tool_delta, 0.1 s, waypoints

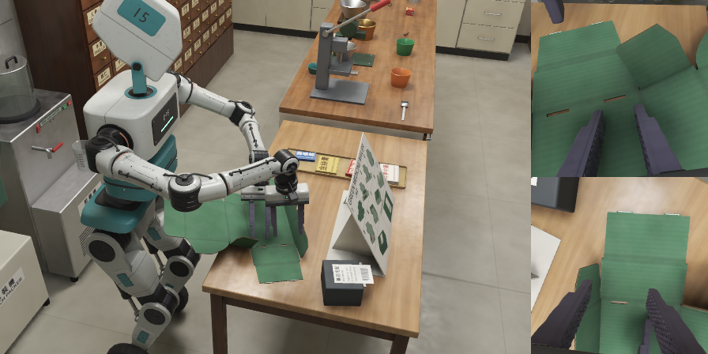R 94 1118 1300, 7 100 1, -100 7 -6, 67. L 8 1213 1385, 2 73 -69, -100 0 -3, 37. Base. Camera 2033, 1 58 82, 100 -2 0

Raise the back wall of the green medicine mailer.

R486500503496500510508 L491503500494499506501 B500500500
